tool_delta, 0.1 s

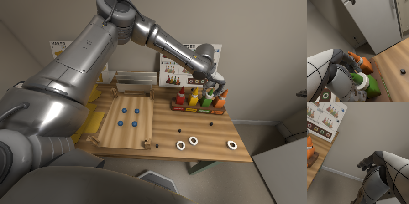R 572 284 233, 0 100 0, 33 0 94, 104, tips 9 -10 133, 25 112 135, 6 113 135, -11 113 131. L 312 399 413, -2 100 0, -100 -2 -8, 44, tips 14 -20 134, 26 -80 136, 6 -80 135, -11 -45 64. Base. Camera 531, 0 75 66, 100 0 0

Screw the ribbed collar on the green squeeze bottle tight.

R501500500m500500500 L500500501501500461499t500500500i501501500m500500500r501501505 B500500500
